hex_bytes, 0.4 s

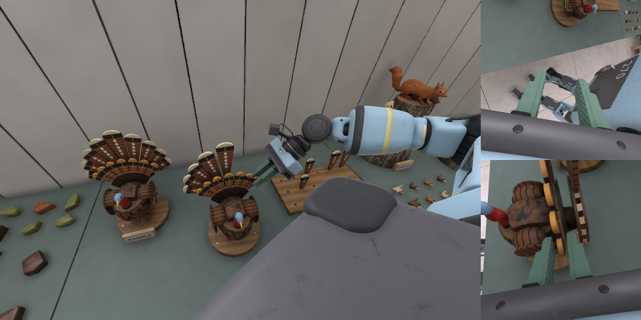R 47 395 363, -71 67 -20, -27 0 96, 17. L -355 171 -60, 54 71 45, 84 -48 -24, 37. Base. Head -40 42. Camera 581, 0 66 75, 100 0 0

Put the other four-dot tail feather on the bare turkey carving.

7D18106CD8077E2809D92800800800800800800A8C800800800800800
